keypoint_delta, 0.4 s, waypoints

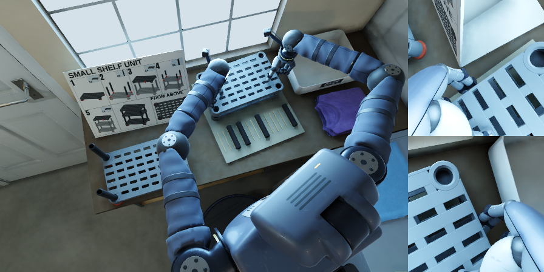R 280 998 621, -34 84 -42, 51 54 67, 59, tips 15 10 124, 24 85 125, 6 83 125, -10 40 66, -22 40 59. L 40 997 522, 44 88 18, 82 -47 33, 52, tips 15 -17 124, 24 -85 125, 6 -82 125, -10 -40 61, -21 -40 54. Base. Camera 1976, 0 94 34, 100 0 0

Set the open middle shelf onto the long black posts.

R500473499501501504496496498t500500500i500494500r500500499l501500499 L503473501485509493512492504t501494499i500507500m500504500r500499497l500499497 B500500500
